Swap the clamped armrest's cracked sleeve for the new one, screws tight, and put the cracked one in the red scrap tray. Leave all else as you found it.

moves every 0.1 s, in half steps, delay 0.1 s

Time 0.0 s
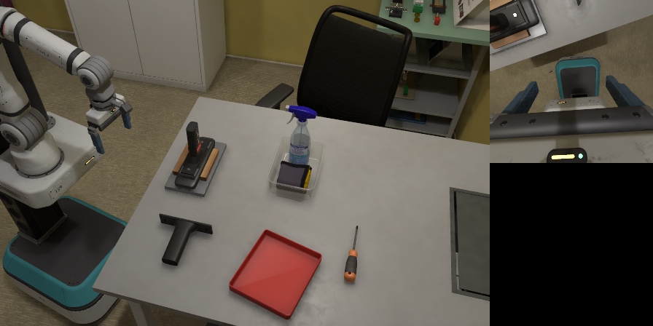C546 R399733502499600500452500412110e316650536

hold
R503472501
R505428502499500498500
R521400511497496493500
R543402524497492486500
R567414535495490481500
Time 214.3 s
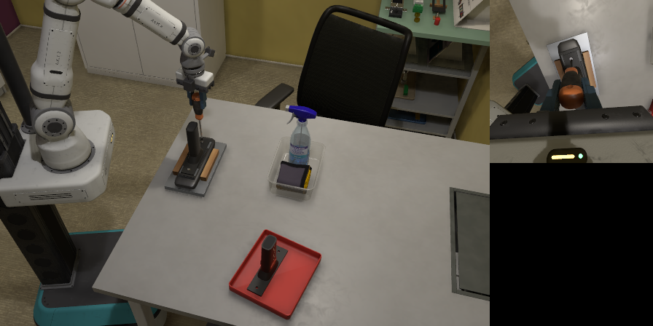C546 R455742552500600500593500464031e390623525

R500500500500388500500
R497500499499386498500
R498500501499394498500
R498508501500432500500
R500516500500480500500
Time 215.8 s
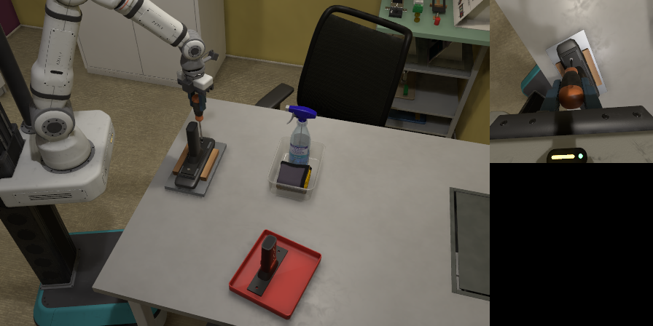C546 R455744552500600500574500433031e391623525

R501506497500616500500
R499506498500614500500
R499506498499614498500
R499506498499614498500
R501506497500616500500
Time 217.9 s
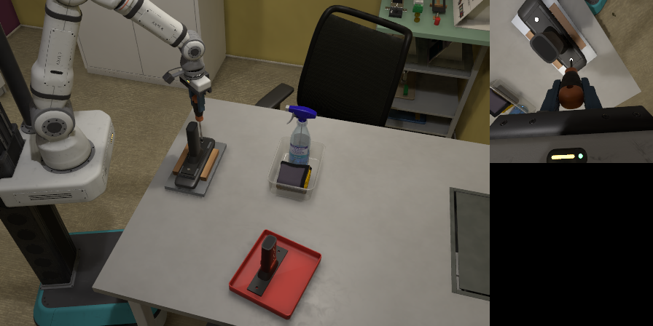C546 R455744551500600501437499577031e391623525

R499486498497456499500
R498492501500416500500
R500498500500392500500
R502500499500388500500
R500498500500388500500
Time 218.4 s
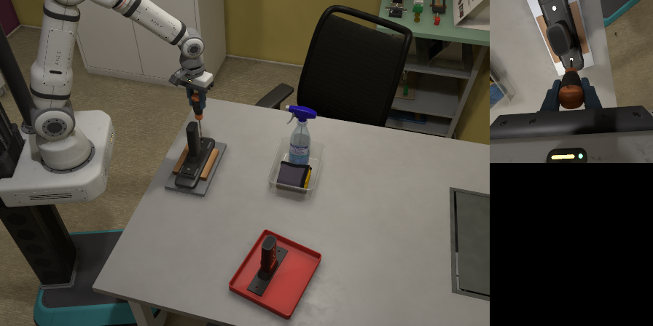C546 R455743551500600500408500539031e390623525

R500498500500388500500
R502500499500386500500
R502500499500386500500
R500500500498388501500
R500498500498388501500
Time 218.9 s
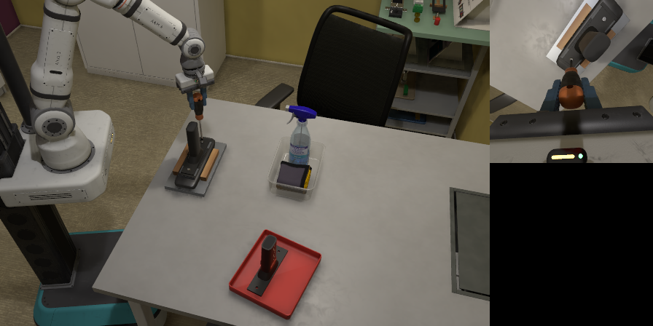C546 R455743551500600500417500444031e390623525

R500498500500388500500
R500500500500386500500
R500500500500386500500
R501500502500386500500
R501498502500388500500
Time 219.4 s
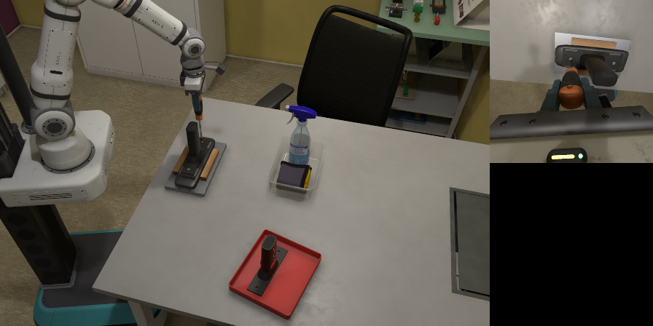C546 R455743551499600500502500400031e390623525

R500498500499388498500
R498498501499388498500
R498500501500386500500
R500500500500386500500
R500500500500388500500
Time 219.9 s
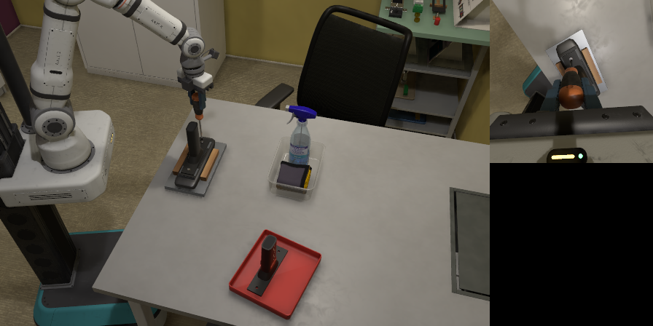C546 R455743552500600500584500446031e390623525

R498498501500388500500
R498498501500386500500
R500498500499386498500
R500502500499394498500
R498510501500432500500
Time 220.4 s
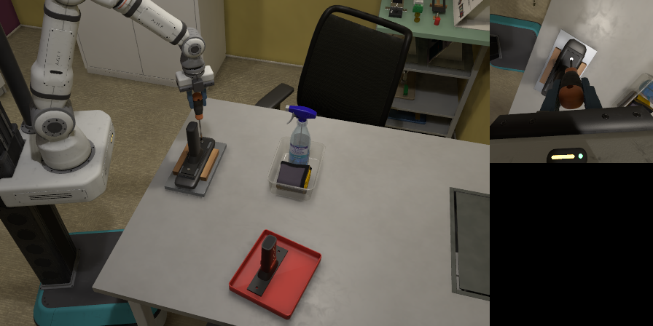C546 R455742552500600500591500542031e390623525

R498518501500480500500
R500514500500540500500
R500506500500584500500
R500506500500608500500
R502506499501614502500
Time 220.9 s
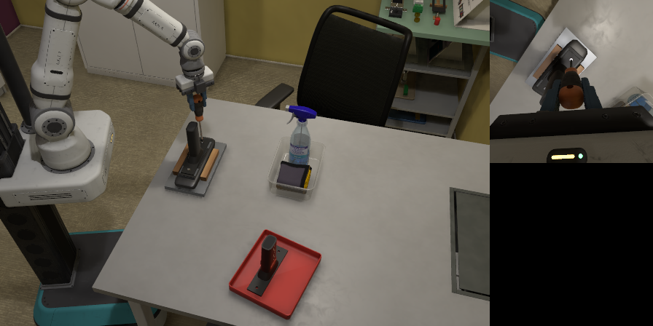C546 R455744552500600500590500544031e391623525

R502506499500614500500
R502506499500616500500
R500506500500616500500
R499506498500616500500
R499506498502614499500
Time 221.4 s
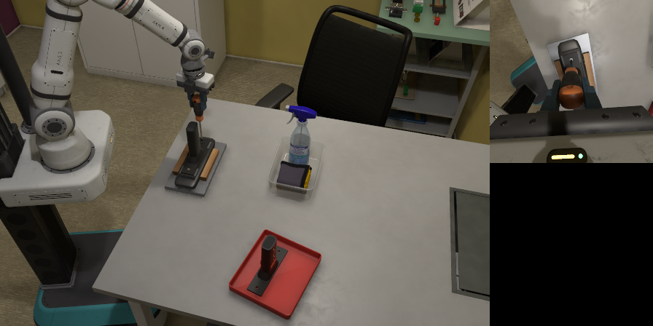C546 R455744552500600500586500449031e391623525

R501506497500614500500
R501506497500616500500
R501506497500616500500
R499506498500616500500
R499504498500614500500
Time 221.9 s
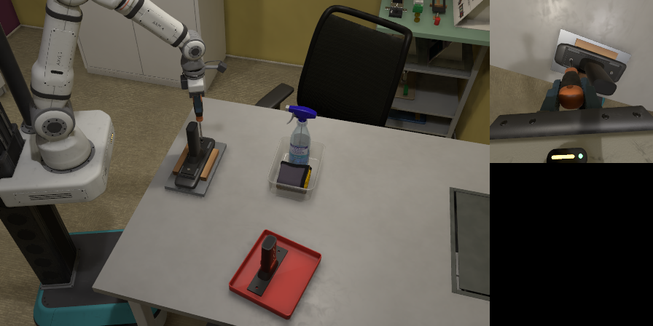C546 R455744552500600500504500400031e391623525

R500504500500614500500
R499504498500614500500
R499504498500616500500
R499504498500616500500
R500504500500616500500
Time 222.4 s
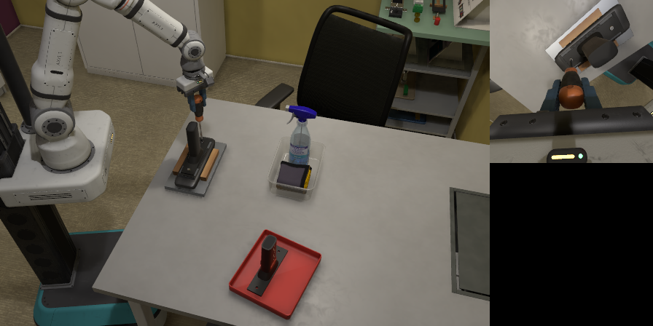C546 R455744551500600500419500442031e391623525

R500504500500614500500
R500504500500614500500
R500504500500616500500
R500504500500616500500
R500504500500608500500
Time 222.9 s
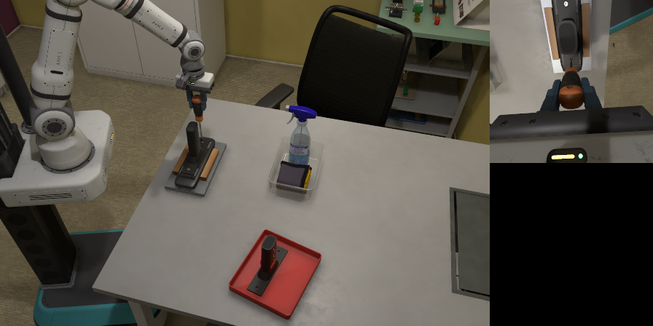C546 R455745552500600500407499536031e391623525

R499504498500570500500
R499504498500530500500
hold
hold
R500496500
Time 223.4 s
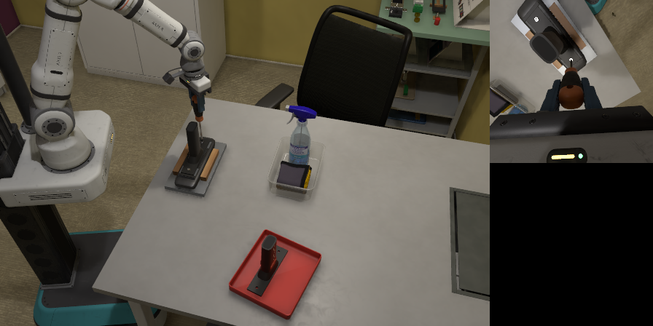C546 R455745551500600501436499577031e391623525

R500488500497494499500
R500486500497458499500
R497492499500416500500
R499498498500392500500
R501500497500388500500
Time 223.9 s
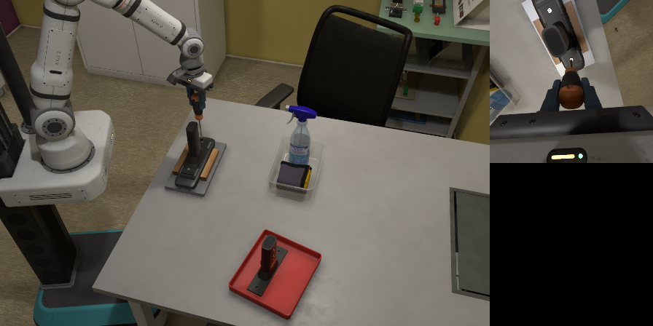C546 R455743551500600500412500548031e390623525

R500498500500388500500
R500500500500388500500
R502500499500386500500
R502500499498386501500
R500498500498388501500
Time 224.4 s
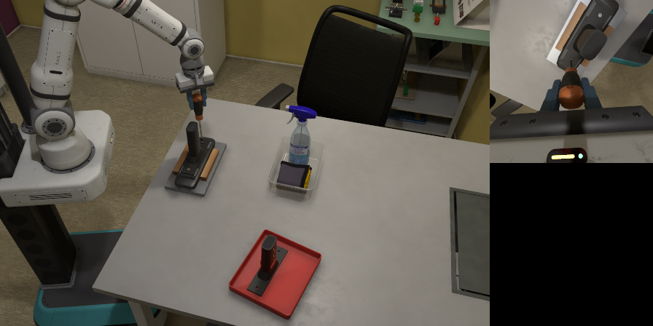C546 R455743551500600500412500453031e390623525

R500498500500388500500
R500498500500386500500
R502500499500386500500
R501500502500388500500
R501500502500388500500
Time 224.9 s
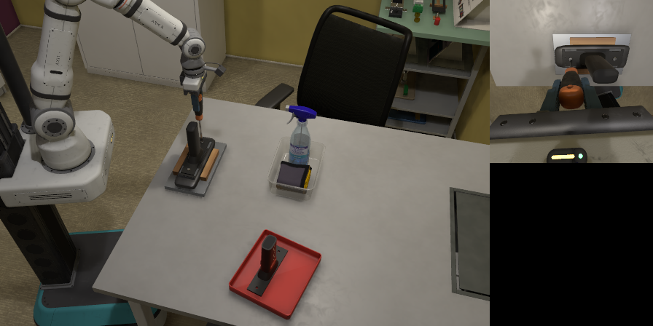C546 R455743551499600500492500400031e390623525

R501498502499386498500
R501498502499386498500
R500500500500388500500
R500500500500388500500
R500500500500388500500
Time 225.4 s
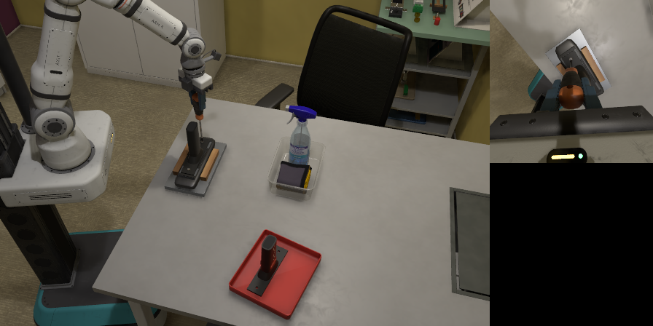C546 R455743552500600500579500438031e390623525

R498498501500386500500
R498498501500386500500
R498498501499386498500
R498500501499388498500
R498502501499394498500
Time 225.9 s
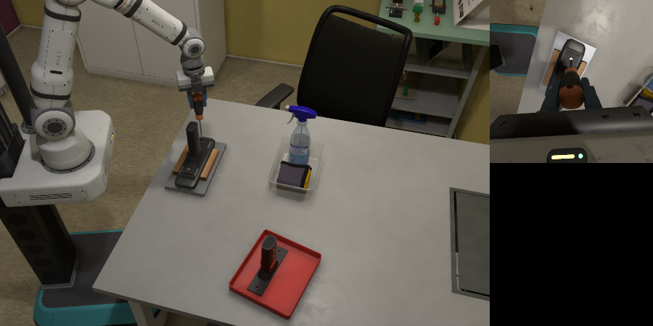C546 R455743552500600500595500532031e390623525

R500510500500432500500
R500516500500480500500
R500514500500540500500
R500506500500584500500
R500506500500608500500
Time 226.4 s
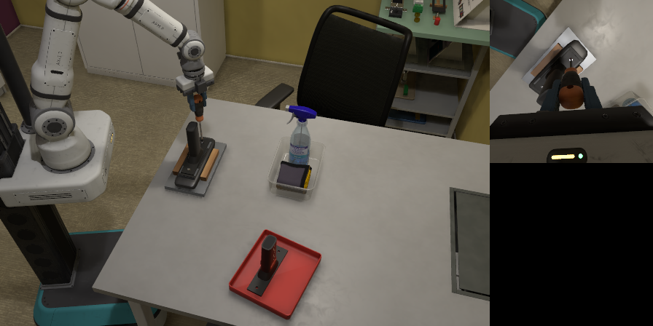C546 R455745552500600500586500552031e391623525

R502506499501614502500
R502506499501614502500
R501506497500614500500
R499506498500616500500
R499506498500616500500
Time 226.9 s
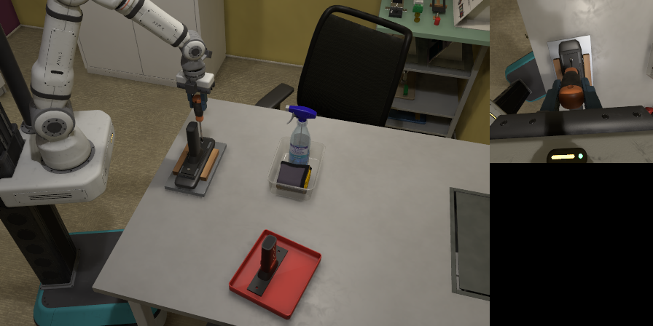C546 R455745552500600500591500458031e392623525

R499506498500616500500
R499506498500614500500
R499506498500614500500
R501506497500616500500
R501506497500616500500
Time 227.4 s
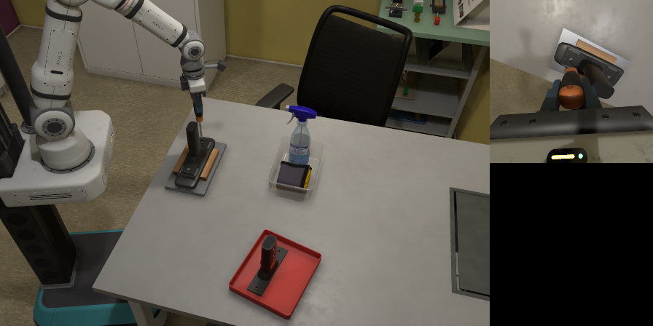C546 R455745551500600500514500401031e391623525

R499506498500616500500
R499506498500614500500
R500506500500614500500
R500506500500616500500
R500506500500616500500
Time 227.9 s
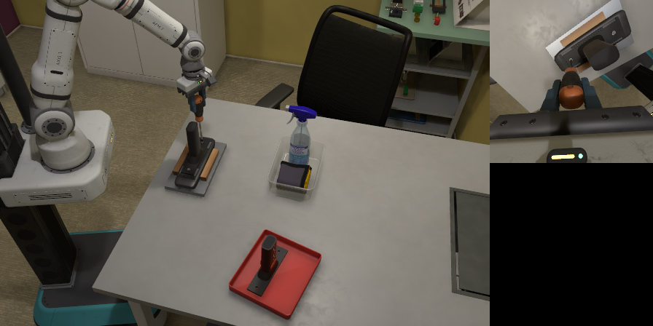C546 R455745551499600500425500434031e391623525

R499504498500614500500
R499504498500614500500
R500504500500616500500
R498504501498616501500
R500504500498614501500
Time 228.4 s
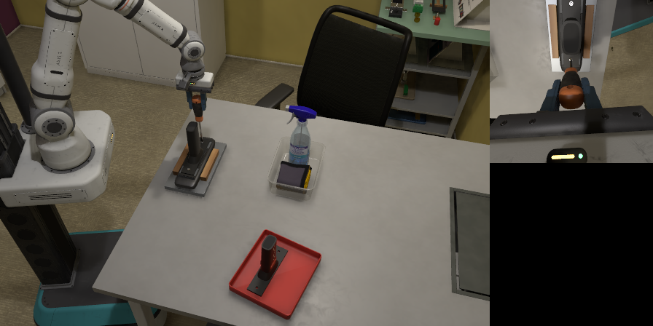C546 R455745551500600501404499527031e391623525

R500504500498608501500
R499504498500572500500
hold
hold
R500504500498502501500
